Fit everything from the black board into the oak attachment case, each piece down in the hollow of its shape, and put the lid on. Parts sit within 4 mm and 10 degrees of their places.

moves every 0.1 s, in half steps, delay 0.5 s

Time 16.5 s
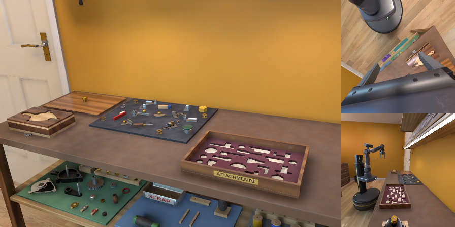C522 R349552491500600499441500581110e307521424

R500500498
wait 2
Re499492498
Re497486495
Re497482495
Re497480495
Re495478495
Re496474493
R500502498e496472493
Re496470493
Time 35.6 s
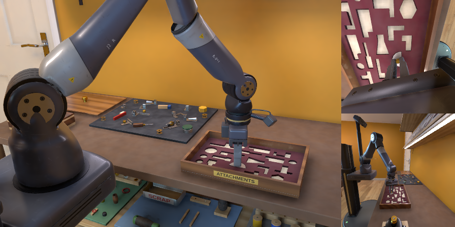C522 R541624452500600500481500402011e495496433

hold
hold
R499498498
R499490498
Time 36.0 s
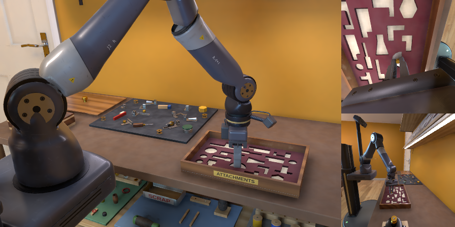C522 R541624452500600500481500402011e496497433

R498480500
R498468501
R494464507500500502531
R485466527
R474476549500502500500
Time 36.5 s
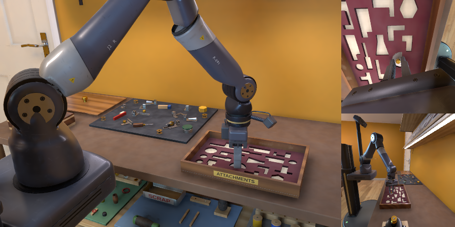C522 R541624452500600500481500402017e496497433

R460486573
R449496591
R445498602
R444498606
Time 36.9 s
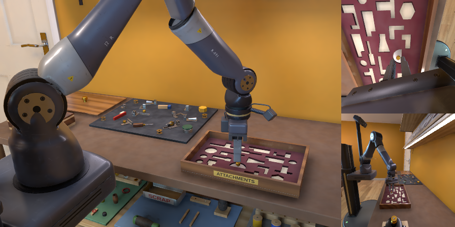C522 R540618452499600500481500402019e493493433

R442500605
R441502607502502500500
R444504604
R445504600
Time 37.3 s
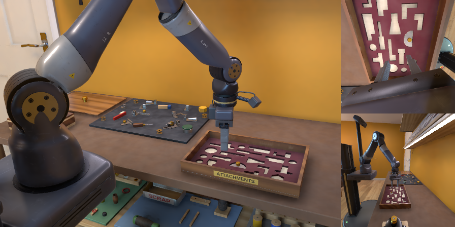C522 R532615468500600499480499402048e487491441

R452506589
R462506573
R475506543
R487502521
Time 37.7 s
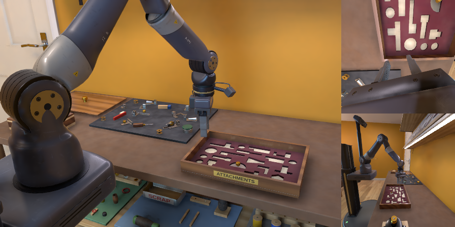C522 R520615492500600499480499402048e479493454

hold
hold
hold
hold
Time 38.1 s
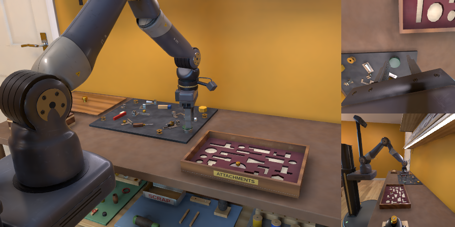C522 R509617511500600499479499402048e474498465

hold
R501498496
hold
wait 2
R500510498
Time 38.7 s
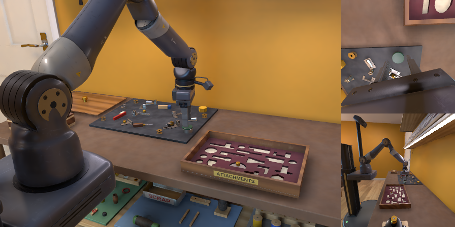C522 R508617514500600500479500402048e473499466

R500520498
R500524498
R500522498
R500518498
R500508498
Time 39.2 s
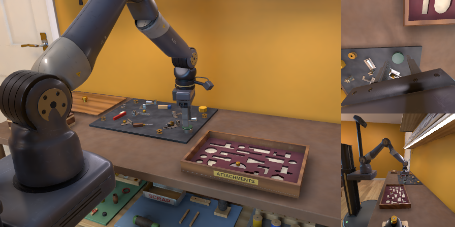C522 R508618514500600500479500402048e473499466

R499504498
R499500498
hold
R499498498500500500482
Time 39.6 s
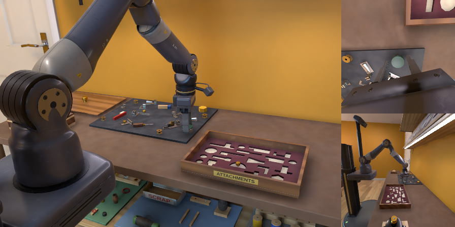C522 R508623514500600500479499402048e474502468

hold
hold
hold
hold
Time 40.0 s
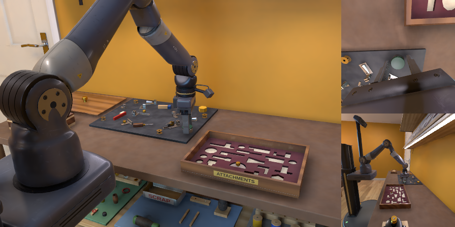C522 R508624514500600500479500402048e475503468

R500498498500500500493
R500498498500502500504
hold
R500498500500500500500
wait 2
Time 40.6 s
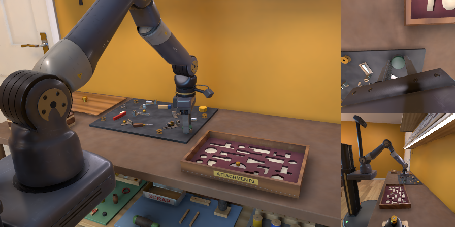C522 R508624514500600499479499402036e474503468

hold
R499488498
R499474498
R501462496
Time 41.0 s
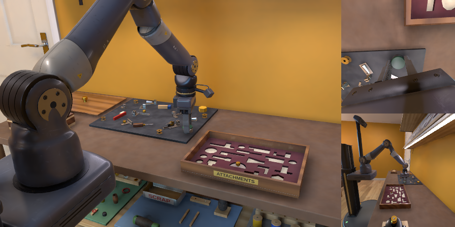C522 R508624514500600499479499402036e475503468

R502456490
R511460472
R520468449
R532484426
R541496407
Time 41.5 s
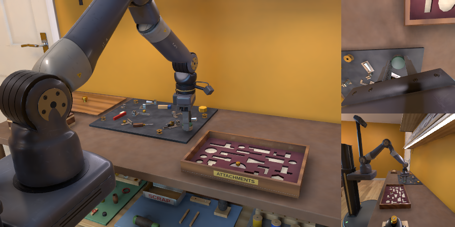C522 R508620514500600499479499402036e474501467

R545504398
R543506397
R537508408
R530508427
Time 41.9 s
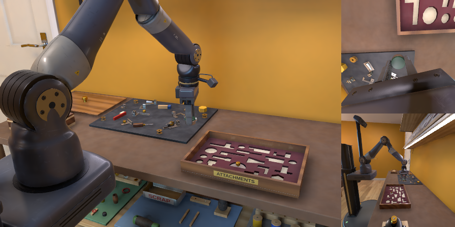C522 R511613506500600500479500402036e473495462

R519508453
R510504478
R502502490
hold
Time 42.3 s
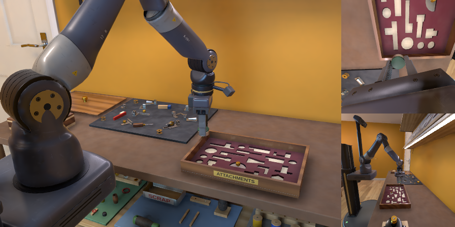C522 R521614484499600500479500402036e479491451

hold
hold
hold
hold
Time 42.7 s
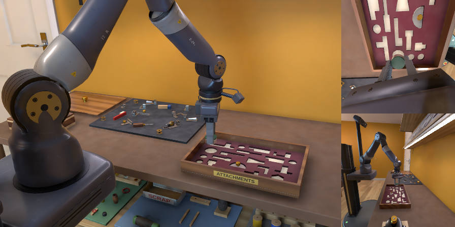C522 R525616476499600500479499402036e483490446

hold
R498498501
hold
hold
R500500498
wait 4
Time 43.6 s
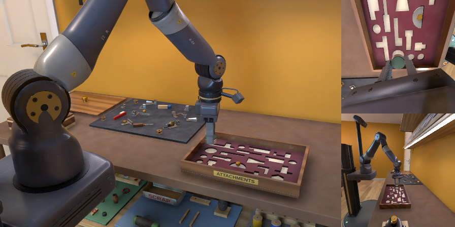C522 R525616476499600499479499402036e483490446

R499512498
R499526498
R498528500
R500524500
R500518498
R499514498
R498508500
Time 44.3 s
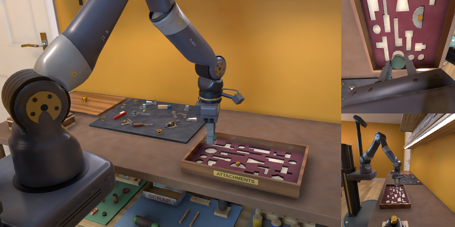C522 R525617476499600499479499402036e484491446

R500506500
hold
hold
hold
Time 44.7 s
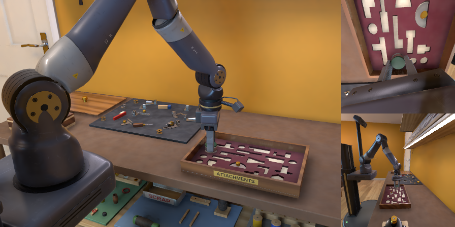C522 R525623476499600499479499402036e486495448

hold
R499500498500500500510
R499500498500500500506
hold
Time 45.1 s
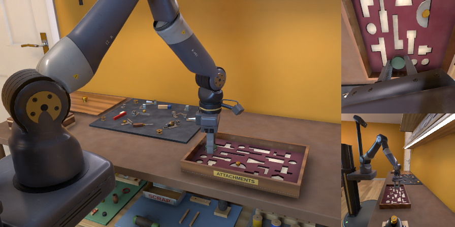C522 R525624476499600500479499402036e487496448

hold
R500494500
R500484500
R498474500
R496466501
R485464511500500500489
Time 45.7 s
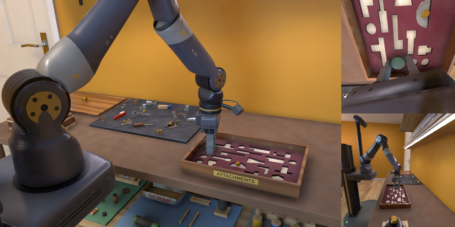C522 R525624476499600500479499402042e487496448

R469470527
R448482545
R430492561
R417498573
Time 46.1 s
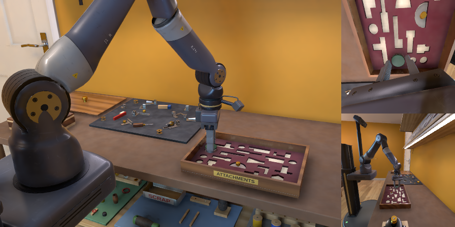C522 R525620476499600500479499402042e486494447

R409500579
R411500579
R411502577
R419506571
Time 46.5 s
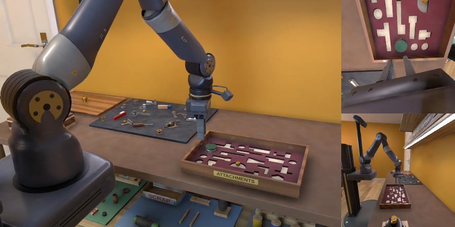C522 R516615484500600499479499402031e479490449

R430508559
R451506542
R472504522
R490502508
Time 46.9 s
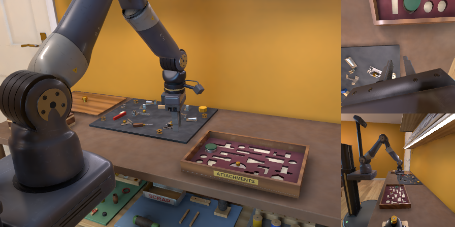C522 R497615501500600499479499402031e469489459

R498500501
hold
hold
hold
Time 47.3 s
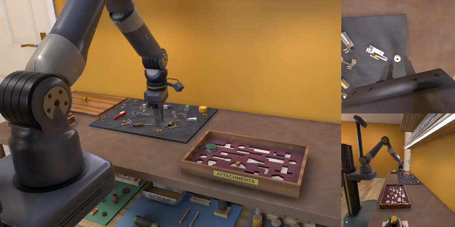C522 R483617513500600499479499402031e460491467

hold
hold
R501498496
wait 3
R500510498
R500522498
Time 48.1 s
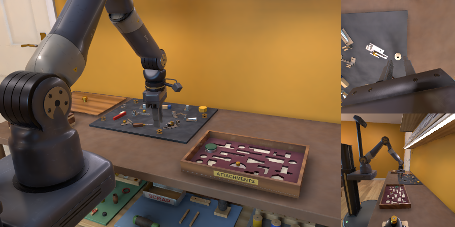C522 R482617513499600499479499402031e460492468

R500526498
R500524498
R500516498
R500508500
hold
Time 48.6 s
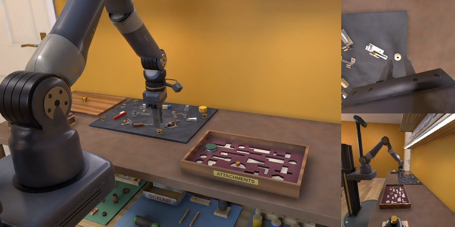C522 R483618513499600499479499402031e460492468

hold
R500500498500500500482
hold
hold
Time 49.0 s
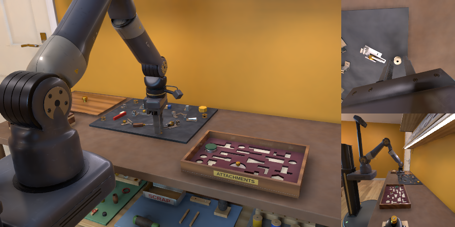C522 R483624513499600499479499402031e461496470

hold
hold
hold
R499498498502500500493
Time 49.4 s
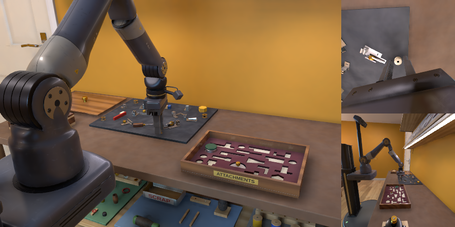C522 R483624513499600499479499402026e461496471

hold
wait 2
R500488498
R500474498
R501462496
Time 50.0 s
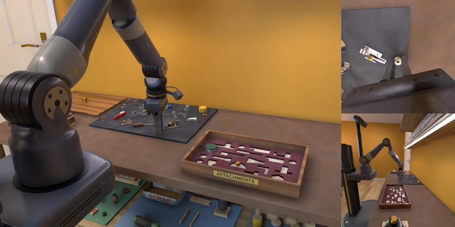C522 R483624513499600500479499402019e461496470

R505456489
R518460469
R531470448
R546484421
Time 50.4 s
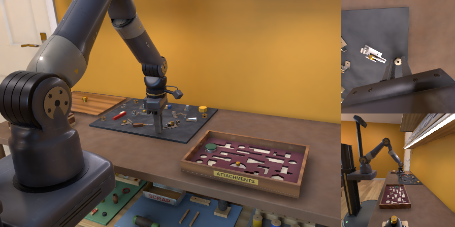C522 R483623513499600500479500402019e461495470

R559494399
R564498390
R566502386
R567504383499500498500
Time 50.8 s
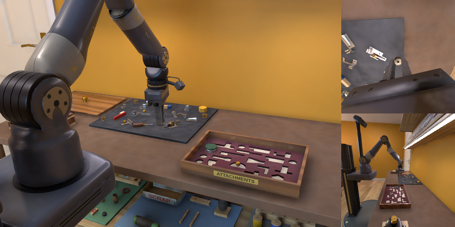C522 R485614509499600500479500402019e460489465

R564508388
R556510402
R546510421
R528508451
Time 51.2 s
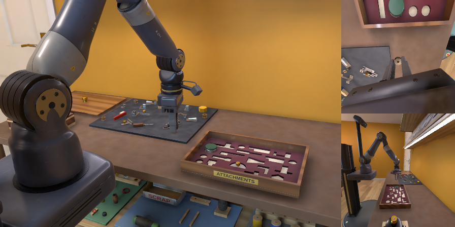C522 R498613487499600500479500402019e467484453

R514504475
R504502491
hold
hold
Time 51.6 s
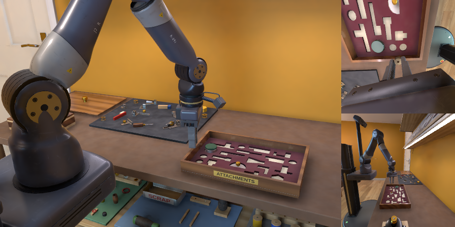C522 R511615465499600500479500402019e477483441

hold
hold
hold
R500500502
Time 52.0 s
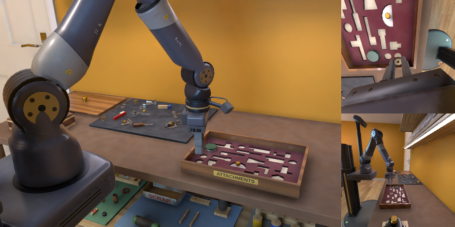C522 R514616459500600500479500402019e480483438

hold
hold
R498498500
hold
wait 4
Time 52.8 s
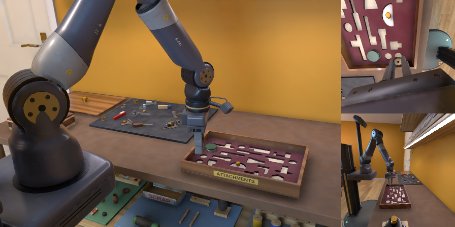C522 R514616460500600500479500402019e480484438

R500514500
R500528498
R500530498
R498524500
R498518500
R500514500
R500510498
R499506498
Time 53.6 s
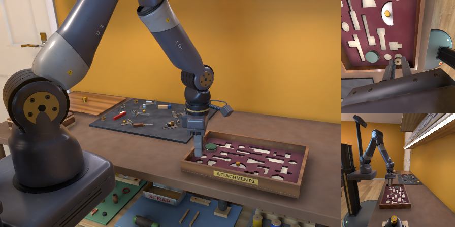C522 R514619460500600500479500402019e482486439

R498502500
hold
hold
R498500500500500500510
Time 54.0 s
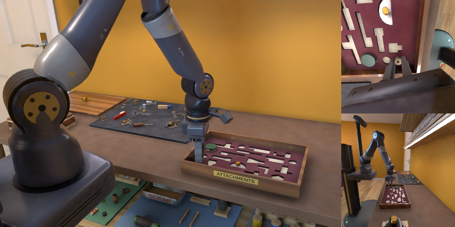C522 R514624460500600500479500402019e484489441

R498500500500500500506
hold
R500500498
R500496498
R500486500
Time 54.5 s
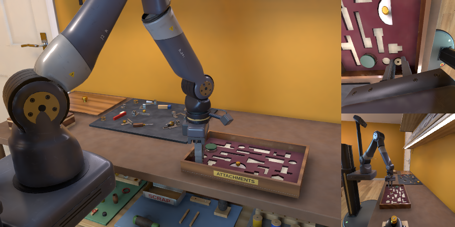C522 R514624460500600500479500402019e485489441

R498474501
R497464503
R488464514
R474470533500498500500
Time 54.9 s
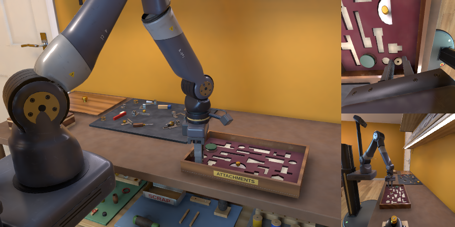C522 R514625460500600500479500402025e485489441

R457480558500494500500
R442492581500492500500
R432498593500490500500
R427500598500488502500
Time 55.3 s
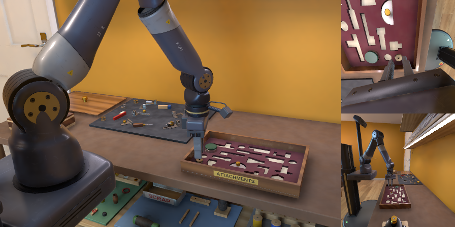C522 R514618461500600500479500402025e482486440

R427500598501490502500
R427500600502490500500
R427498600502490500500
R424500601502490500500
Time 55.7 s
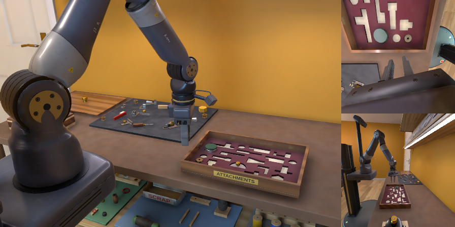C522 R503615475500600499484499401025e474483445

R427502598502490500500
R427504600500488502500
R433506591500490502500
R442508577502492500500
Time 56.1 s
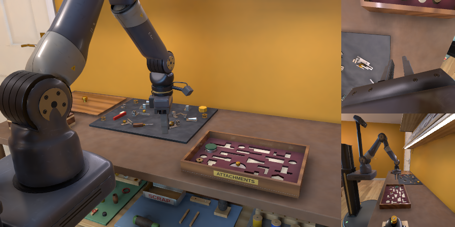C522 R487615497500600499492499400025e464485457

R461506552502494500500
R478504530
R491502510
hold
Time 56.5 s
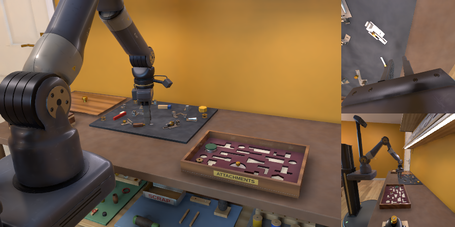C522 R471616519500600499500499400025e454490469

hold
R500498498
hold
hold
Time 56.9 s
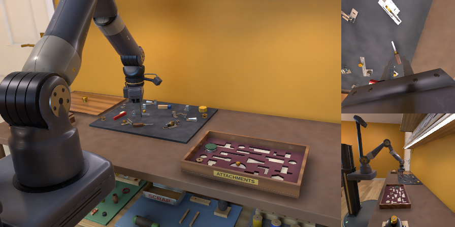C522 R463617529500600499503499400025e448496475

hold
R501498496
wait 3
R501508496
R503520497
R502526499
R500524498
R499516498
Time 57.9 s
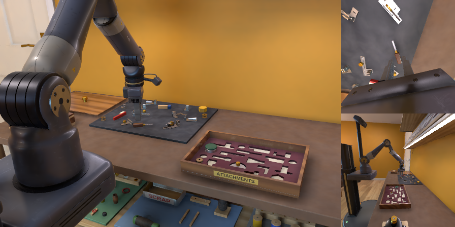C522 R463618530500600499503499400025e448496476

R499510498
hold
hold
R500498498500498500483
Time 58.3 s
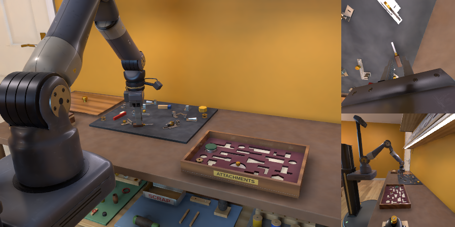C522 R464622529500600499503499400025e449498477

hold
hold
hold
hold
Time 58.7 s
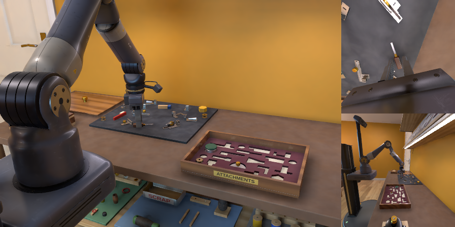C522 R463624529500600499503499400025e449500478

R500498498502502500495
hold
R500498498500500500500
hold
